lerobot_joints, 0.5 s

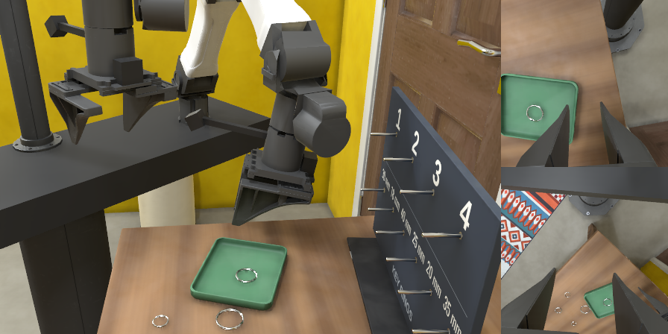R joints 47 27 69 86 91 48, 277 -24 187, -1 -4 -100, 2 100 -4, 75. L joints 18 37 87 59 79 61, 402 115 53, -10 -17 -98, -69 72 -5, 41. Camera 871 -315 436, -65 63 -44, 69 72 1
{"right_j1.pos": 46.9, "right_j2.pos": 26.7, "right_j3.pos": 69.2, "right_j4.pos": 86.4, "right_j5.pos": 90.9, "right_j6.pos": 47.9, "right_grip.pos": 100, "left_j1.pos": 17.8, "left_j2.pos": 36.5, "left_j3.pos": 87.4, "left_j4.pos": 58.8, "left_j5.pos": 78.7, "left_j6.pos": 61.1, "left_grip.pos": 54}

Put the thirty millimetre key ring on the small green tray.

{"right_j1.pos": 46.9, "right_j2.pos": 26.7, "right_j3.pos": 69.2, "right_j4.pos": 86.4, "right_j5.pos": 90.9, "right_j6.pos": 47.9, "right_grip.pos": 100, "left_j1.pos": 17.8, "left_j2.pos": 36.5, "left_j3.pos": 85.7, "left_j4.pos": 58.8, "left_j5.pos": 78.7, "left_j6.pos": 61.1, "left_grip.pos": 54}
